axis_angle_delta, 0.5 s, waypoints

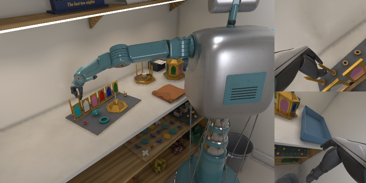R 399 -253 142, 0 0 -100, 100 0 0, 96, tips 15 -12 123, 21 106 124, 4 106 125. L 204 834 111, 4 3 -100, -67 -74 -5, 10, tips 15 -29 124, 15 -64 126, 6 -44 74. Base. Camera -878 512 733, 87 -4 -50, -8 -100 -6

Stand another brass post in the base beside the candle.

left position: 0.0 0.0 0.0; rotation: 0.41 0.75 -0.52 0.1; gripper: 0.2; thumb: 0.0 -0.5 0.0; index: 0.1 0.7 0.0; middle: 0.0 0.0 0.0
base: 0.0 0.0 0.0
